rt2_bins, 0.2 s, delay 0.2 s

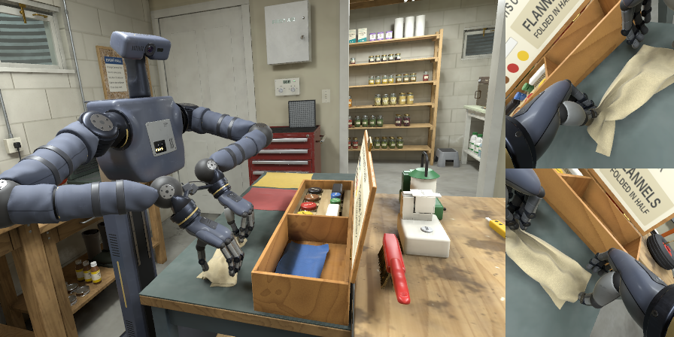R 479 -279 24, -2 -1 -100, 94 34 -2, 52, tips 14 13 124, 22 80 126, 3 80 125, -13 80 122, -28 82 109. L 445 -99 8, 1 0 -100, -100 5 -1, 0, tips 16 -41 125, 21 -53 127, 2 -48 125, -13 -47 122, -28 -49 110. Base. Camera 854 -855 432, -41 88 -25, 91 41 -7

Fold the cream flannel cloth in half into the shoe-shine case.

0 128 128 122 128 128 128 121 128 128 128 128 128 128 128 128 128 128 128 128 128 128 128 128 128 128 128 128 128 255 128 128 128 128 128 128 128 128 128 128 128 128 128 128 128 128 128 128
